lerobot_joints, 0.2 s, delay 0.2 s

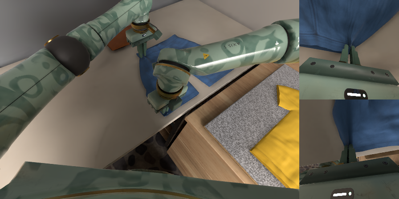R joints 102 17 -106 117 -123 90 34, 372 -28 135, 0 0 -100, 64 -77 0, 2. L joints 83 0 -57 39 92 -116 -70, 647 82 136, 0 0 -100, -64 77 -1, 8. Torso joints 261. Base. Head 5 60. Camera 164 6 559, 50 4 -87, 9 -100 0
{"right_j1.pos": 101.9, "right_j2.pos": 17.1, "right_j3.pos": -105.9, "right_j4.pos": 117.0, "right_j5.pos": -123.3, "right_j6.pos": 90.2, "right_j7.pos": 34.0, "right_grip.pos": 2, "left_j1.pos": 82.8, "left_j2.pos": 0.0, "left_j3.pos": -57.4, "left_j4.pos": 39.0, "left_j5.pos": 92.1, "left_j6.pos": -115.7, "left_j7.pos": -69.8, "left_grip.pos": 7, "t1.pos": 261.4, "forward.pos": 0.0, "left.pos": 0.0, "turn_left.pos": 0.0, "pan.pos": 5.1, "tilt.pos": 60.1}

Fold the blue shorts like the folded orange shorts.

{"right_j1.pos": 103.0, "right_j2.pos": 15.7, "right_j3.pos": -104.3, "right_j4.pos": 117.5, "right_j5.pos": -121.6, "right_j6.pos": 91.8, "right_j7.pos": 34.8, "right_grip.pos": 0, "left_j1.pos": 81.4, "left_j2.pos": 3.9, "left_j3.pos": -57.0, "left_j4.pos": 46.9, "left_j5.pos": 95.2, "left_j6.pos": -120.2, "left_j7.pos": -64.8, "left_grip.pos": 4, "t1.pos": 261.3, "forward.pos": 0.0, "left.pos": 0.0, "turn_left.pos": 0.0, "pan.pos": 5.2, "tilt.pos": 60.1}
